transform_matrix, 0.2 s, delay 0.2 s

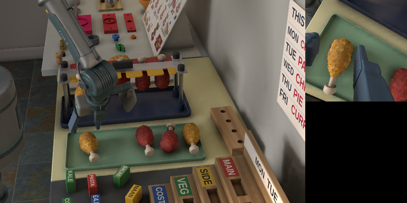R 365 -315 89, 2 47 -88, 100 -5 0, 61. Camera 77 -1534 912, 31 80 -52, 93 -38 -2
matrix: 0.043 0.999 0.020 0.365 0.881 -0.047 0.471 -0.315 0.471 -0.003 -0.882 0.089; gripper: 0.061

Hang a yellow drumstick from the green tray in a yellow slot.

matrix: 0.041 0.999 0.024 0.364 0.898 -0.048 0.438 -0.319 0.439 0.003 -0.899 0.077
